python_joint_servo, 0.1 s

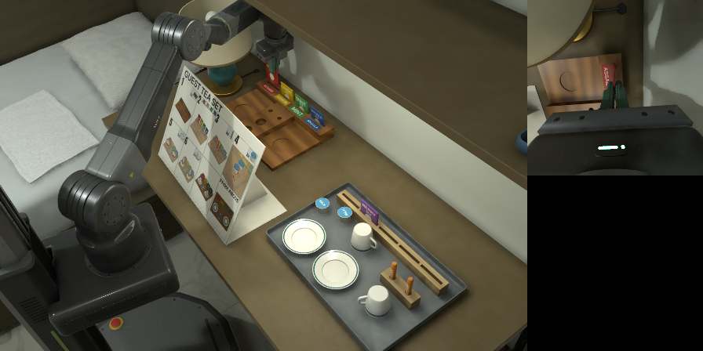R joints -38 70 27 11 77 114, 674 446 111, -5 20 -98, 98 21 0, 3. Torso joints 451. Base. Camera 187 -904 1126, 20 66 -72, 92 -38 -10
arm.servo_j([-0.656, 1.230, 0.478, 0.194, 1.346, 1.985])
arm.gripper.move(0.003)
torso.move(0.451)
base.move(0.000, 0.000, 0.000)

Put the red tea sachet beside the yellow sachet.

arm.servo_j([-0.654, 1.225, 0.490, 0.194, 1.341, 1.982])
arm.gripper.move(0.000)
